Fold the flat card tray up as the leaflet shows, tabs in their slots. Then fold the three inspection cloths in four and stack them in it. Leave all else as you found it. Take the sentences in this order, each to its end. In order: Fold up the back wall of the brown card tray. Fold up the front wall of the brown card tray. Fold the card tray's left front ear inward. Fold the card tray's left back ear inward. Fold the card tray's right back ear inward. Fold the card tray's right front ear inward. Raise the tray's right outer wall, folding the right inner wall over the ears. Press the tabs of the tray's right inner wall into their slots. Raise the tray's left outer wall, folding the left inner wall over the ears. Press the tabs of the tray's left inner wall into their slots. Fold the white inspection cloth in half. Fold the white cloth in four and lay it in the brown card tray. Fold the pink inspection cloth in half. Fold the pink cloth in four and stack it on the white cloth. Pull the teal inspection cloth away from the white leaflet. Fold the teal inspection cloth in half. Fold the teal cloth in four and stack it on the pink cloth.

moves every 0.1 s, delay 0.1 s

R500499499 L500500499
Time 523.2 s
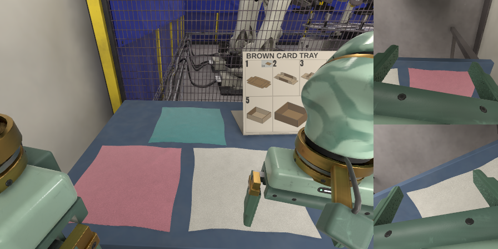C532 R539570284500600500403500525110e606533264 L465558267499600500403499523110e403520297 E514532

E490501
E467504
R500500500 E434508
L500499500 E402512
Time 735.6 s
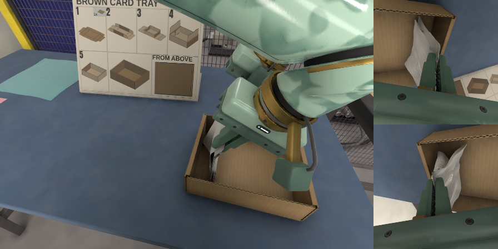C544 R519566321453588495586545477002e595517272 L514567300462588528414455523004e467493289 E512544

hold
hold
L499499500
hold
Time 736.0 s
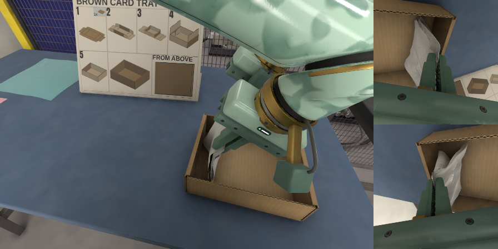C544 R520566321452588495586546477003e596518272 L514567300461588528414455523004e468494289 E512544

hold
hold
hold
hold
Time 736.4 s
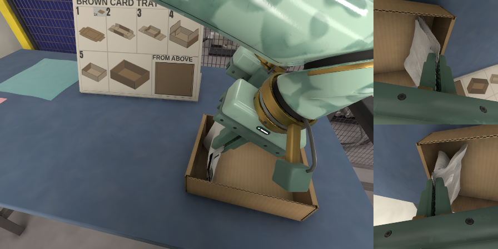C544 R520566322452588495586546477002e596518272 L514567300461588528414455523004e467494289 E512544

hold
hold
hold
hold
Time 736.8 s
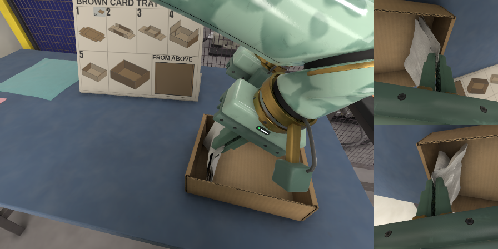C544 R520566322452588495586546477002e596518272 L514567300461588528414455523004e467494289 E512544

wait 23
R492497502 L493498501
R486496503 L486497503
R488501502 L488501502
R497506500 L497506500
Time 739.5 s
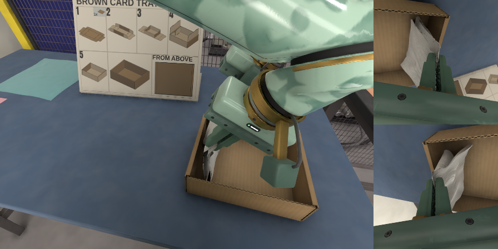C544 R516566322452588495586545477003e594518273 L510567301462588528414455523004e465493290 E512544

R512506497 L512506496
R524504493 L524503493
R529504491 L529503491
R529506491 L529506491
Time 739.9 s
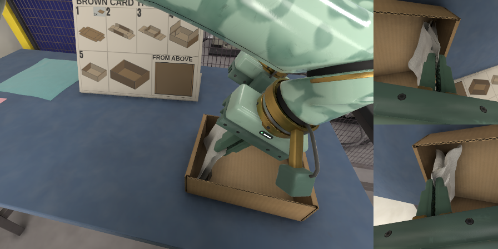C544 R522568321452588495586546477002e597519272 L517569299461588528414455523004e469495289 E512544

R529510491499500499500 L529510492500500499500
R528513491499500498500 L528513492500500498500
R526517492499500496500 L526517493500501496500
R524520493499500495500 L524520493499501495500
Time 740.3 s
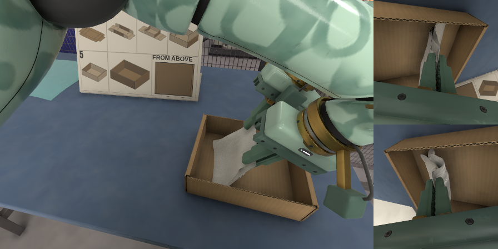C544 R535573317454588495587544477002e606522266 L529574296462588528413456523004e481500286 E512544

R521522494498500494500 L521522494499500494500
R518523494498500494500 L518523495499500493500
R514522495499500494500 L514522496498500494500
R510520497499500495500e500501500 L510520496499500495500
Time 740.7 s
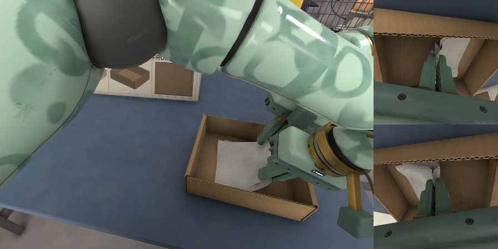C544 R544583315461592492590536476002e610524263 L538584294470592526410464524004e487508286 E512544

R505511498 L505512497
R501503499
hold
L500499500
hold
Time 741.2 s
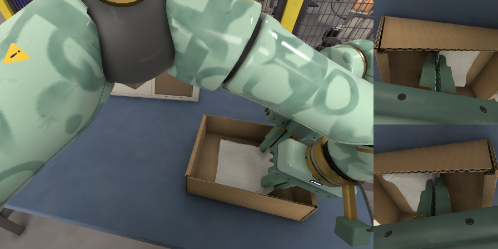C544 R546588315464593492591533475002e610525264 L540589293473593525409467524004e488512288 E512544

hold
hold
R500498500
hold
hold
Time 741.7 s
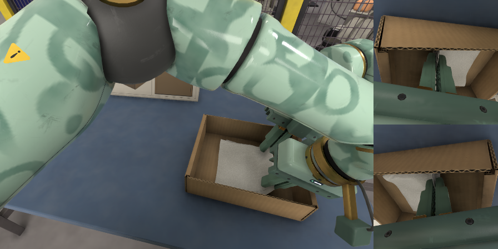C544 R546588315464593492591533475002e610525264 L540589293473593525409467524004e488513288 E512544

hold
R500499499500500500524 L500499499499501500523
R501498499 L501498499
R502497499 L502497499500500500500
R503495498500500499500 L503496499
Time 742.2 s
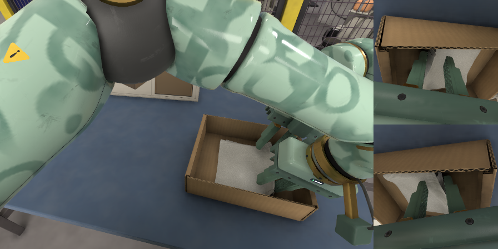C544 R546587315464593492591533475026e610524263 L541588293473593525409467525027e488512288 E512544

R505490497499500498500 L505490498500500498500
R507483498499500496500 L507483497499500495500
R506477498498500493500 L506478498498500493500
R502473499497500490500 L503473499497500490500
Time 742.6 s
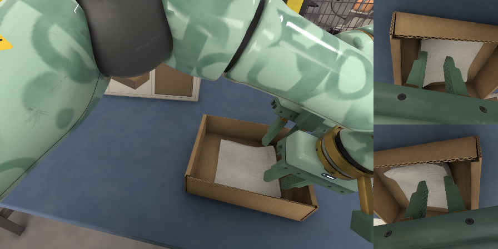C544 R549582314468594491593529475026e610521262 L543583292478595524407472525027e487510287 E512544

R495467501497500487500 L495467500497500487500e468488517
R489465503497500486500 L489466501496500487500e460488519
R491477502498500491500 L491478502497500491500
R497491500499500497500 L497492500
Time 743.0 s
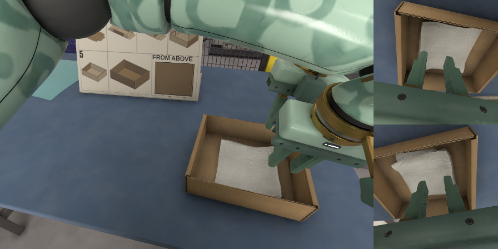C544 R546568314486598486596510474026e601509265 L541569293496598519404491526027e475505293 E512544

hold
hold
R499499501500500499520 L482498502500499499519
R500498502500500498500 L465497503500499497500
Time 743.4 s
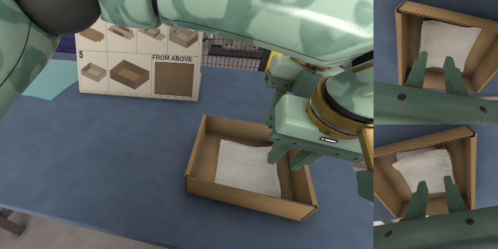C544 R546568315487598485596509474026e598508266 L540569293497598519404492526027e472504294 E512544

R500497504499500498500 L459498504499500496500
R501497504499500498500 L460498504498499497500
R502498504500500498500 L460498504499499498500
R501498503500499498500 L460498505499498498500
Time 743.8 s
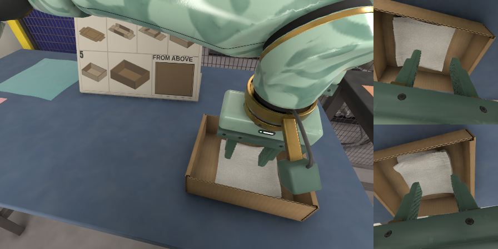C544 R547567316490598484596506474046e596507267 L523568295502598518403497525046e454503300 E512544

R496498500501494499500 L466498506498493498500
R492499497502488500500 L472499507497488498500
R491500496503486501500 L475501507497485498500
R490500497503486502500 L476501507497485498500
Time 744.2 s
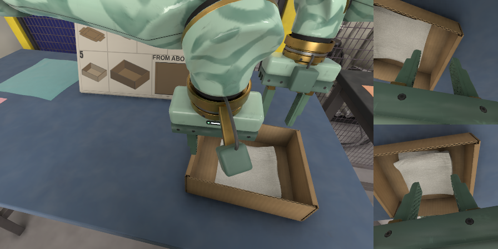C544 R545567316493599485599505486046e594506268 L509568298504599515401502512046e438504302 E512544

R490500497503485501500 L476500508497485499500
R490500496503485501500 L476500508498485499500
R490499496503485501500 L476500507498485498500
R490500497503485501500 L476500507497485498500
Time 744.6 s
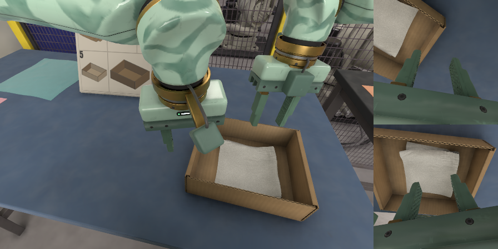C544 R540567315493599488599508509046e593506268 L498568301503599512401505489046e426506302 E512544

R490500497503486501500 L476501507497485498500
R490500496503486502500 L476501508498485498500
R490499496503485502500 L476500508498485499500
R490500497503485501500 L476500507497485499500
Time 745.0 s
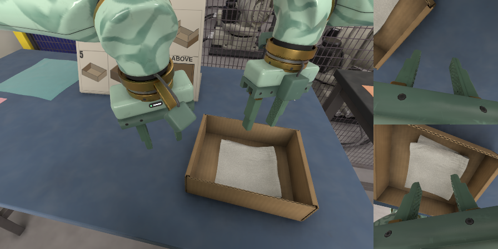C544 R536567314493599492595509531046e592506269 L487569305504599509406507466046e415509300 E512544

R490500497503486501500 L476500507497485498500
R488500497503486501500 L476500508498485498500
R484500496502485501500 L476501508498485499500
R480501496502485500500 L476501507498486500500
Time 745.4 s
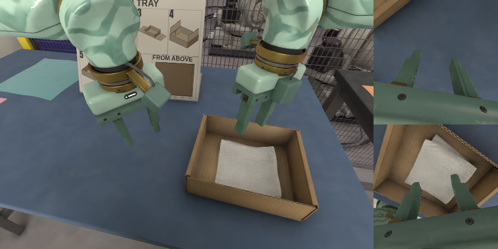C544 R531567313493600495585508552046e591506269 L477569309505600506417508445046e404512296 E512544

R478502497502485500500 L476502507498486500500
R477502497502485500500 L476502508498485500500
R477502497502485500500 L476502508498485500500
R477502497502485500500 L476501508498486500500
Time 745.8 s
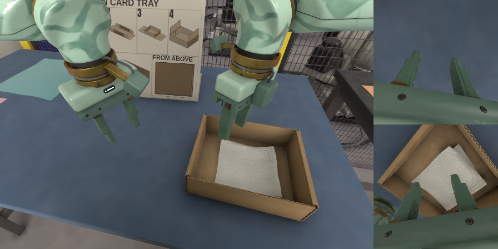C544 R522568312495600496571507570046e585506272 L466570312504600504431506428046e395515292 E512544

R478502497502485500500 L476501508499486500500
R478501497502485500500 L476502508499486500500
R477501497503485501500 L476502507498486500500
R477502497503485501500 L476502507498485499500
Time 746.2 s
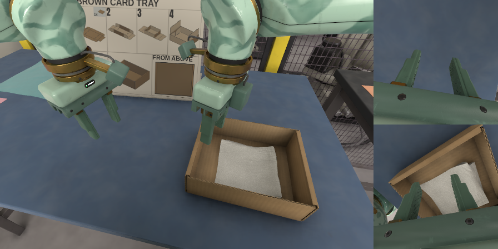C544 R512569310495600498552504585046e577506275 L456571316504600502448504414046e388519287 E512544

R478502497502485500500 L477502508498485499500
R478502498502485500500 L476502508498486500500
R477502498502485500500 L476501508498486500500
R479501497502486500500 L478501507499487500500
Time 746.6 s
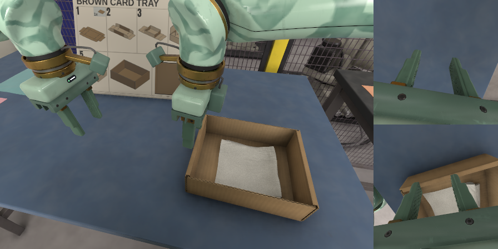C544 R502571310495600500531502595046e570507277 L445572320505600499469501405046e382522282 E512544

R487500498502492500500 L486501504499492501500
hold
R501500499
hold
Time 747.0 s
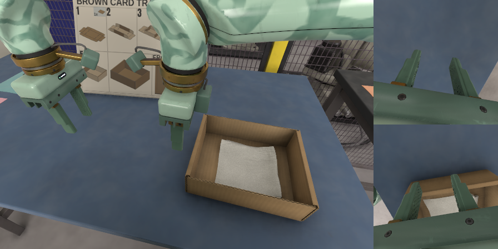C544 R497571309495600502521500598046e565507278 L440573321505600499479500402046e379524280 E512544

hold
B500503500
B500508500
B500513500
